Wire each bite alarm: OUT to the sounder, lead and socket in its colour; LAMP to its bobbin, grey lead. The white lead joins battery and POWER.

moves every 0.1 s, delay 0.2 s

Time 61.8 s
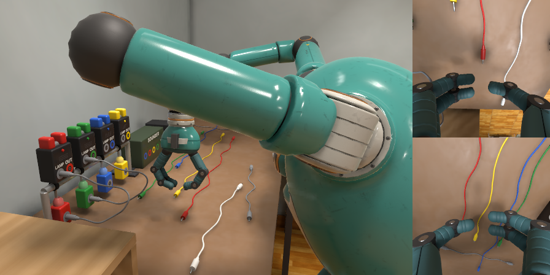C517 R518581565500599513400500500019t500481629i512518630m488518631e590509547 L484584419496599484596500472019t500519629i512483631m488483630e467504358

R527509546501513500500 L501510502
R525511543502513500500 L500509501
R517519531501509500500 L500509500
R509525516501505500500 L500508500
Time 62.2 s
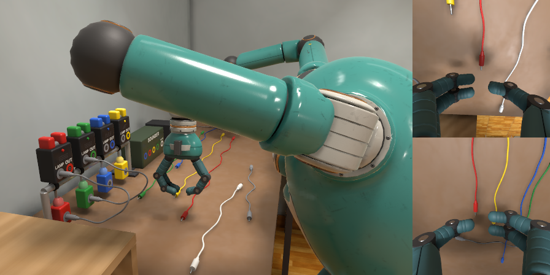C517 R530584585503599514402500520019t500481629i512518630m488518631e594508546 L485588420496599485597500474019t500519629i512483631m488483630e466507361

R503518506
L500501500
R500500500
hold
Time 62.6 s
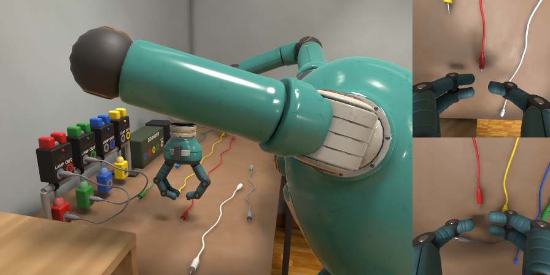C517 R534591591504599515404500526019t500481629i512518630m488518631e593509547 L485591421496599485597499474019t500519629i512483631m488483630e466508362

R499502499 L500502501
R498510493 L501511505500501500500
R497519486 L503520510
R497524485500500499500 L503524511500501500500e498513518
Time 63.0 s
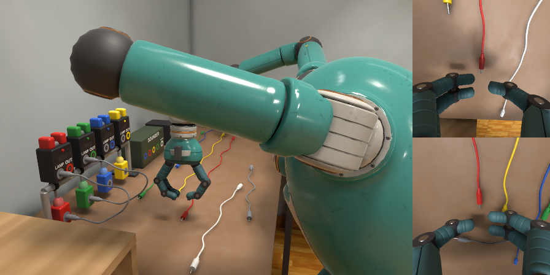C517 R533592591504599515404500526019t500481629i512518630m488518631e593509547 L485592421496599485596500474019t500519629i512483631m488483630e466509362

R498523487 L502523509e499511516
R498519492 L501519505500501501500
R499514497 L501515503
R500511499 L500511501
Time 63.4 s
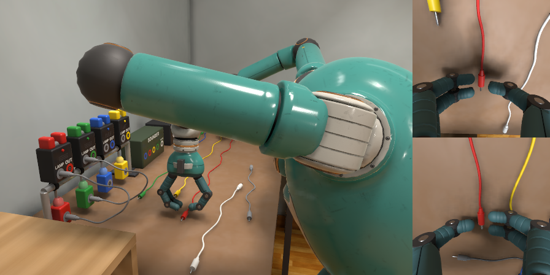C517 R532602585505599515404501526019t500481629i512518630m488518631e591511548 L487601425496599484596500472019t500519629i512483631m488483630e465514368

R500508500 L500508500
R500505500 L500504500
Ri500500501
Ri500500502
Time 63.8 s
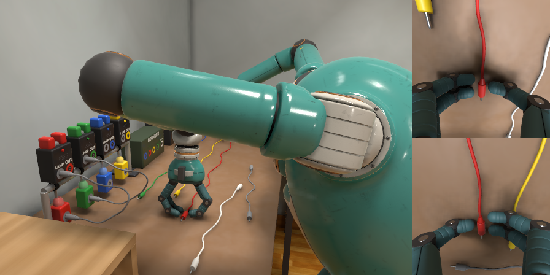C517 R532605585504599515404500527019t500481629i512517629m488518631e590512548 L487605425495599485596501472019t500519629i512483629m488483630e464517370

Li500499502
Rt500503500i500497502m500496500 Lt500496500i500502502m500504500
Rt500504500i500496501m500495500 Li500504501m500505500
Rt500504500m500495500 Lt500496500
Rt500504500i500496501m500495500 Lt500496500i500504501m500505500
Rm500495500 Li500503501m500505500
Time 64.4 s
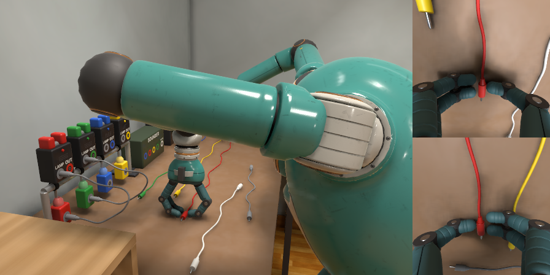C517 R532606585504599515404500527013t500484629i512514629m488515631e589512548 L486605425495599485596501472013t500516629i512486629m488486631e464517370

Rt500503501i500497502m500495500 Lt500497500i500503501m500505500
Rt500498501i500497502m500501500 Lt500502500i500503501m500499500
Ri500497501m500501499 Li500501501
Rt500503498i500499500m500496498 Lt500493496i500504498m500507496
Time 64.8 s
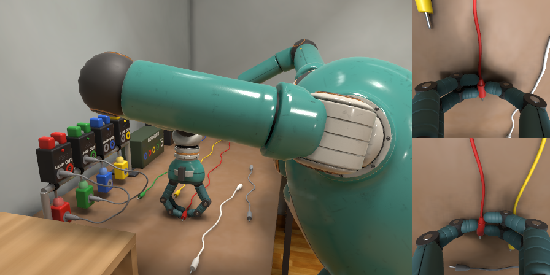C517 R532605585504599515404500527007t500487629i512511629m488511631e590512548 L487605425495599485596501472007t500513629i512489629m488490631e464517370

Rt500512492i500493496m500488494 Lt500484490i500510495m500514492
Rt500519486i500488492m500483490 Lt500479485i500515491m500519488
Rt500520485i500485491m500482489 Lm500518489
R501500500t500519486 L501500500t500481486
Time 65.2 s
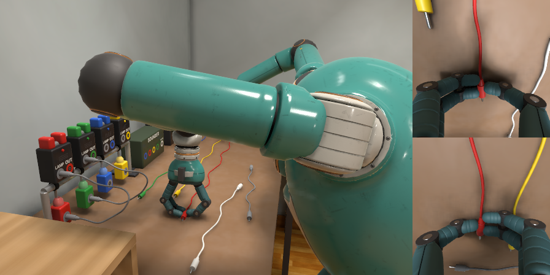C517 R532606585504599515404500527004t500488628i512510628m488509630e589512548 L487606425495599485596501472004t500511628i512490628m488490630e464517370

R500493497t500519486 L502493502i500514492
R498485493 L501483505500501499500t500481486i500515492
R492479486500495500500t500517488i500488494m500484491 L497473505500505499500t500483488i500513493m500517490
R486479478500490500500t500514490i500490495m500486492 L492468502500510499500t500486491i500510495m500514493
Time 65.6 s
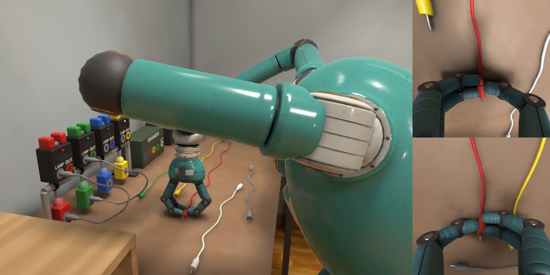C517 R532604584505599515404500527003t500489628i512508628m488509630e590512548 L487604426495599485596500472003t500511628i512491628m488491630e465516370

R481484473500485500500 L487469498500515498500
R478492471499482500500t500515490 L483473495500518498500t500485490i500511494
R476496470499481500500 L481475494500519498500e503488485
R476497470499481500500 L481476494499519498500
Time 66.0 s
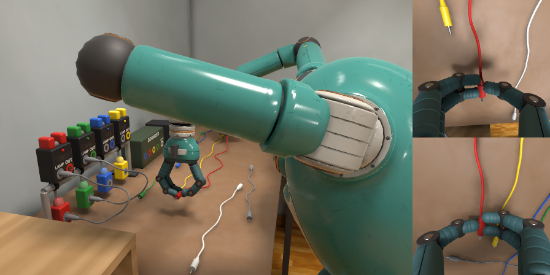C517 R526596574502599516401500510003t500489629i512509629m488509630e592510547 L483591426495599486590498456003t500511629i512491629m488491631e466510367

R476496470499481500500 L482478493499519498500
R476497470499481500500 L482481493499519498500
R477497471499481500500 L481484493499519498500
R476497471500481500500 L481486494499519498500
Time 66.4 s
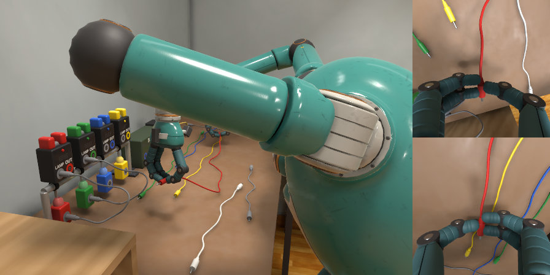C517 R515595562498599514402500482003t500489629i512509629m488509630e587512549 L475581424495599486574494433003t500511629i512491629m488491631e466506360

R476496470500481500500 L482488494498519498500
R476496470499481499500 L482490493498519498500
R477497471499481499500 L482490493498519499500e502496493
R477497471499481500500 L481490494498519499500
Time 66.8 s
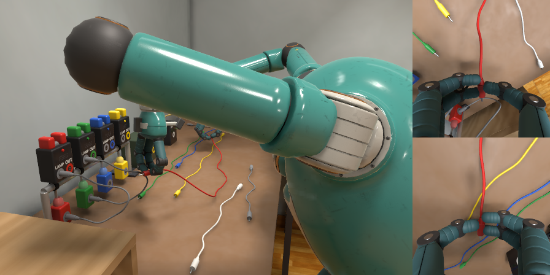C517 R504593549494599512411500455003t500489629i512509629m488509630e581515550 L467575421495599485552490415003t500511629i512491629m488491631e467506355

R476496471500481500500e476504500 L482489494498519499500
R476497471500481500500e473505499 L482490493498520499500
R476496470500481500500 L481490493498520499500
R477497471499481499500 L482491493498519499500
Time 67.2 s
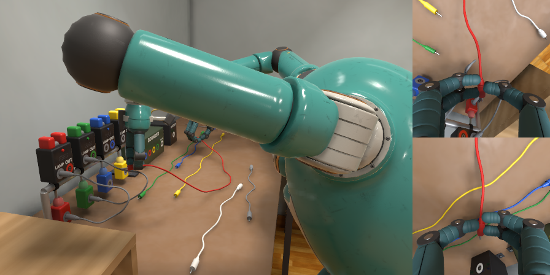C517 R494592537492599509427501431003t500489629i512509629m488509630e571518551 L459571418493599484526487404003t500511629i512491629m488491631e467505353

R476496471499481500500 L482492494498519500500
R477497471500481500500 L482492494497519500500
R476497471500481500500 L482492494497519500500
R475499472500482499500 L481494493498519500500
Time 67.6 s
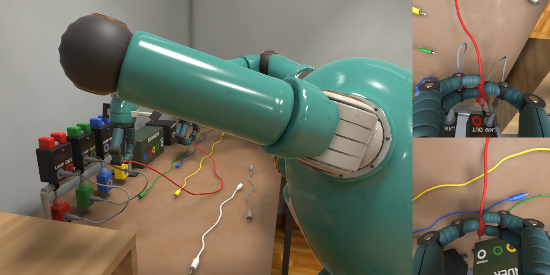C517 R484591524491599506449500414003t500489629i512509629m488509630e559522550 L451567415490598484498483401003t500511629i512491629m488491631e467505350

R474505476500484499500 L478501493498517500500e500501496
R473512481500486500500 L476509494498514500500
R478518491500492500500 L479516497499509501500
R485520499500497500500 L484519499
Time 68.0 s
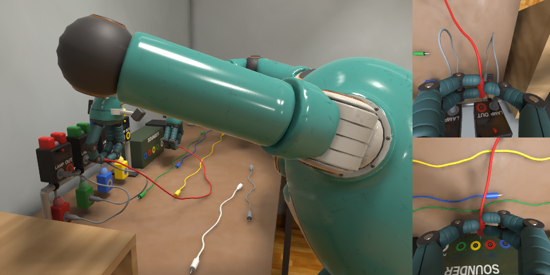C517 R473592513491600503473500404003t500489629i512509629m488509630e546525547 L442566412487598483473480406003t500511629i512491629m488491631e467506349

R492513502 L492512500
L498504500
hold
hold
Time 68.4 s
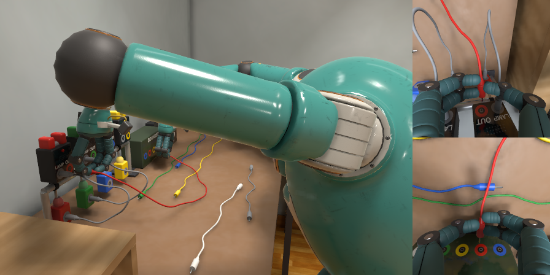C517 R467598512491600502478500402003t500489629i512509629m488509630e539530544 L437572412485598484468480408003t500511629i512491629m488491631e466509349

hold
hold
hold
hold
hold
